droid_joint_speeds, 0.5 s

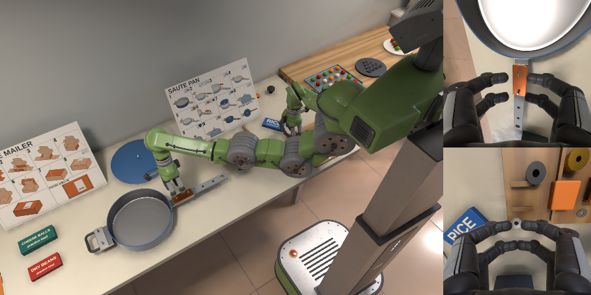R joints -30 -10 60 50 136 125 -15, 455 17 855, 0 0 -100, -100 -1 0, 12, tips 18 -15 130, 18 13 131, -18 6 129, -18 -6 129. L joints 48 30 46 18 122 131 -96, 393 612 917, -25 -2 -97, 97 2 -25, 26, tips 19 21 130, 18 -21 130, -18 -21 131, -18 21 131. Torso joints 748. Base. Camera -344 764 2041, 57 -28 -77, -48 -88 -3

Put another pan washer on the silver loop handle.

[0.05, -0.07, 0.07, 0.03, -0.03, 0.05, -0.08, 1.00, 0.000, 0.000, 0.000, 0.000, 0.000, 0.000, 0.000, 0.000, 0.000, 0.000, 0.000, 0.000, -0.03, -0.15, 0.20, 0.01, -0.04, 0.08, -0.08, 0.79, 0.000, 0.000, 0.000, 0.000, 0.000, 0.000, 0.000, 0.000, 0.000, 0.000, 0.000, 0.000, 0.000, 0.000, 0.000, 0.000]
